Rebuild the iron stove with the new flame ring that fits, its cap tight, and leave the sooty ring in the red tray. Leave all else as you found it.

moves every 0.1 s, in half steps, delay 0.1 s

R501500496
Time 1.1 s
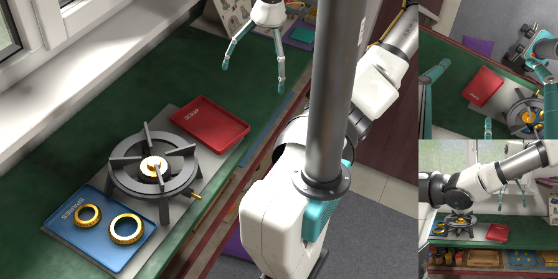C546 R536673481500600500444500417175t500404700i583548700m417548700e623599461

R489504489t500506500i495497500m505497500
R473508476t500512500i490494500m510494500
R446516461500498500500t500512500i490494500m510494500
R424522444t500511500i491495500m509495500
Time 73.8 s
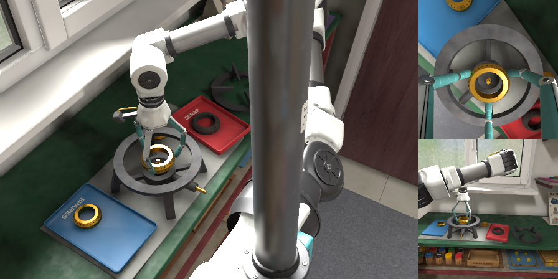C546 R468715438501600500523500597084t500453699i542525699m459524699e550617457

R501522496e501516504
R501530496
R500530498
R500524498
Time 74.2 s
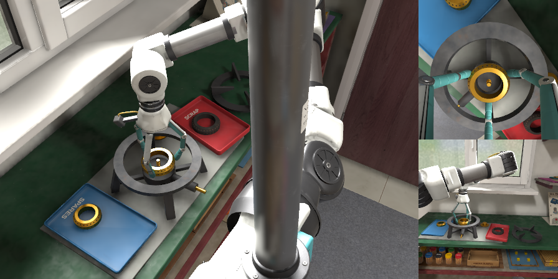C546 R468719438501600500523500597084t500453699i542525699m459524699e549618458

R500520498i467481493m532478492
R500514498
R500512498
hold
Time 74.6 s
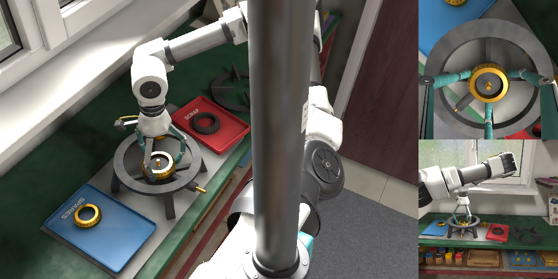C546 R468722438501600500523500597084t500453699i542526699m459524699e548619458

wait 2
Rt500513499i484490498m517489498
Rt500500501i500500501m500500501
R501498496t500499500i501500500m499500500
R502494496t500499500i501501500m499501500
R502482496t500499499i501501499m499501499
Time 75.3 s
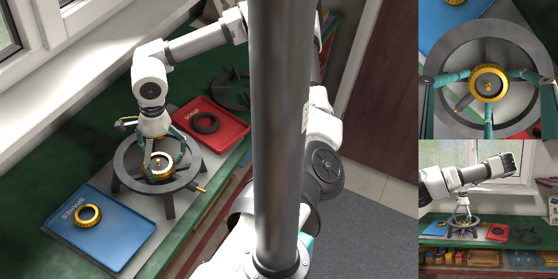C546 R468722438501600500523499597088t500450699i544527700m457525700e548619458

R500466500500498500500t500498500i502501500m498501500
R498442512500490500500t500492500i506503500m494503500
R494428531500480500500t500493500i505502500
R491430567500466500500t500496500i503501500
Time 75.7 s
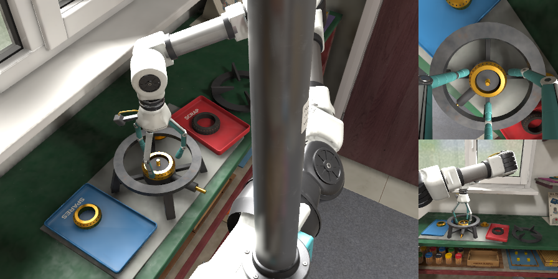C546 R468716439500600500520500598098t500445699i548529700m453527700e550618458

R487442601500452500500e526506499
R484464627500444500500i500499500e514518504
R484480639500438500500e501516504
R484494643500438500500e483516506
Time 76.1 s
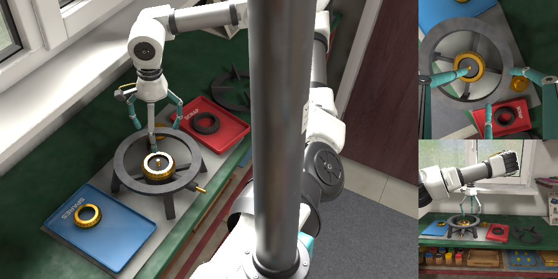C546 R466707453500600500498500600102t500443699i550529699m451528700e553618457

R484506641502436500500
R484534623502436500500
R490564597502436500500e459516507
R494584562502436500500e467516506
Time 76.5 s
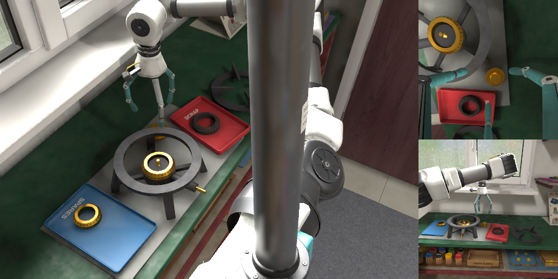C546 R463708476500600499464501593102t500443699i550529699m451528700e549620458

R498590532502436500500
R499578510502436502500e479518503
R500564500502440502500e486512502
R500542498502458500500
